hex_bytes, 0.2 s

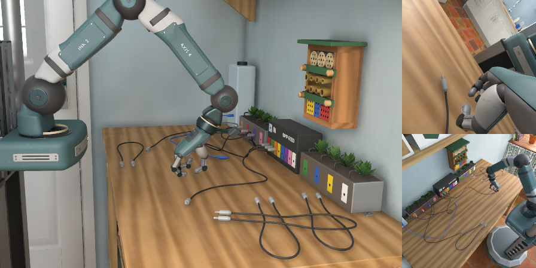R -23 414 1286, 6 97 22, -94 13 -33, 10, tips 17 29 106, 18 65 107, 6 44 74. Base. Camera 479, 0 22 97, 100 -2 0

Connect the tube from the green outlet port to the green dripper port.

8CE89C8D1754892989E5D800800800800800800800800800800800800
